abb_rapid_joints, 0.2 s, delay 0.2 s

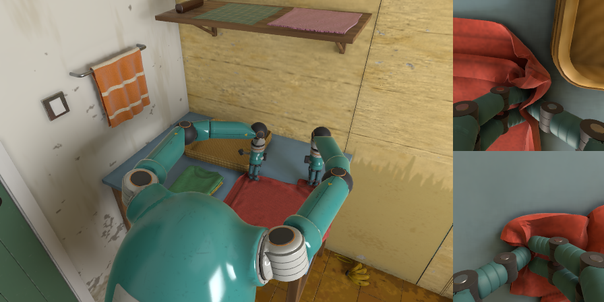R joints 111 38 -78 44 -85 87 3, 667 -154 796, -6 2 -100, -89 -45 4, 0, tips 0 -6 143, 12 8 144, -12 7 145. L joints 113 41 -82 71 -82 85 60, 584 75 795, -9 0 -100, 99 11 -8, 0, tips 0 6 142, 12 -6 144, -12 -7 144. Torso joints 368. Base. Camera -355 -358 1718, 68 42 -60, 50 -87 -4
T_ROB_R: MoveAbsJ [111.1,37.9,-78.3,44.1,-84.6,87.4,3.5], vmax, fine, tool0;
T_ROB_R: g_MoveTo 0.0;
T_ROB_R: Set_thumb [0.0,-6.4,143.0];
T_ROB_R: Set_index [11.5,7.8,144.3];
T_ROB_R: Set_middle [-11.5,6.7,144.8];
T_ROB_L: MoveAbsJ [113.0,41.1,-82.4,71.1,-82.4,84.9,60.0], vmax, fine, tool0;
T_ROB_L: g_MoveTo 0.0;
T_ROB_L: Set_thumb [0.0,6.0,142.0];
T_ROB_L: Set_index [11.5,-6.3,143.8];
T_ROB_L: Set_middle [-11.5,-7.0,144.1];
Set_torso [367.8];
Set_base [0.0,0.0,0.0];

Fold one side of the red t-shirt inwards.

T_ROB_R: MoveAbsJ [110.9,37.6,-78.4,43.5,-84.6,87.2,3.1], vmax, fine, tool0;
T_ROB_R: Set_thumb [0.0,0.3,140.9];
T_ROB_R: Set_index [11.5,2.3,143.4];
T_ROB_R: Set_middle [-11.5,1.4,143.7];
T_ROB_L: MoveAbsJ [112.8,40.9,-82.5,70.9,-82.6,84.7,60.0], vmax, fine, tool0;
T_ROB_L: Set_thumb [0.0,-6.6,136.1];
T_ROB_L: Set_index [11.5,4.2,140.0];
T_ROB_L: Set_middle [-11.5,4.2,140.3];
Set_base [-0.1,0.0,0.0];
